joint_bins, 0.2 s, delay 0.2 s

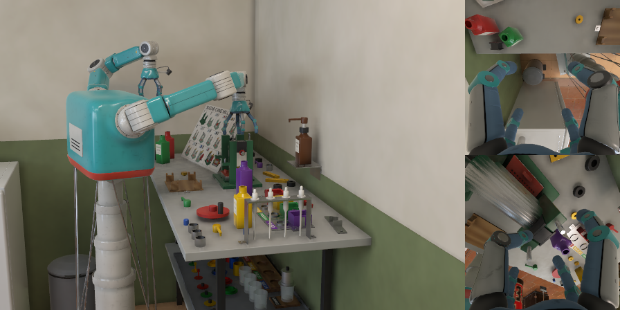R joints 107 32 -88 66 108 -97 160, 526 -116 229, -4 -17 -99, -27 -95 17, 45, tips 0 -27 123, 66 0 123, 0 31 124, -66 0 123. L joints 93 94 -53 120 -56 109 -4, 309 348 345, -1 1 -100, 49 -87 -1, 94, tips 0 54 123, 54 0 123, 0 -54 123, -54 0 123. Torso joints 458. Base. Camera -662 -2252 646, 46 86 -21, 88 -47 0

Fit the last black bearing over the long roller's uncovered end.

128 128 128 128 128 128 128 93 128 128 128 128 128 128 128 128 128 128 128 128 128 128 128 128 128 128 128 239 128 141 126 115 128 130 128 115 126 120 128 128 128 128 128 128
